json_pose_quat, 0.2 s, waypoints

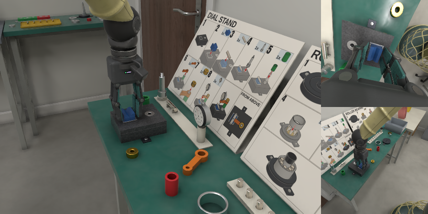R 690 -52 69, 0 1 -100, -100 9 0, 42. Camera 450 -730 460, 39 79 -48, 89 -45 -1
{"arm": {"position": [0.690, -0.052, 0.069], "rotation": [0.004, -0.676, 0.737, 0.005], "gripper": 0.042}}

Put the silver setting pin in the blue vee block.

{"arm": {"position": [0.694, -0.052, 0.079], "rotation": [0.004, -0.699, 0.716, 0.006], "gripper": 0.076}}
